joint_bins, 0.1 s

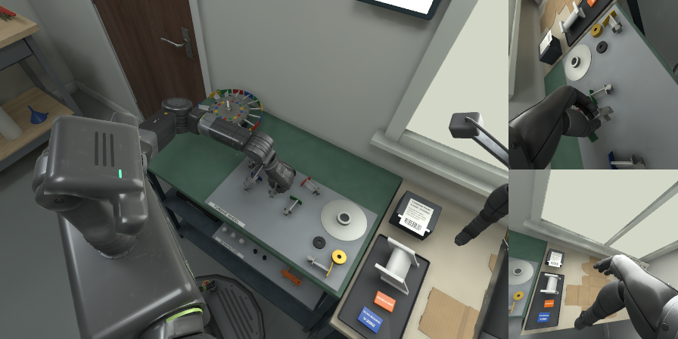R joints 120 45 -71 79 -98 102 -148, 502 -288 541, 0 0 -100, 100 0 0, 96, tips 15 -12 123, 21 106 124, 4 106 125, -13 107 122, -28 104 102. L joints 62 46 -72 114 56 -75 9, 429 160 94, 0 33 -95, -61 75 26, 1, tips 15 -40 125, 23 -56 126, 6 -56 126, -10 -41 58, -21 -40 53. Torso joints 341. Base. Camera 101 -289 943, 29 52 -80, 87 -50 -1

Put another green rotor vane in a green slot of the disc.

128 128 128 128 128 128 128 255 128 128 128 128 128 128 128 128 128 128 128 128 128 128 128 128 132 133 131 123 115 156 0 128 128 128 128 129 127 128 128 128 128 128 128 128 127 127 128 128 128 128
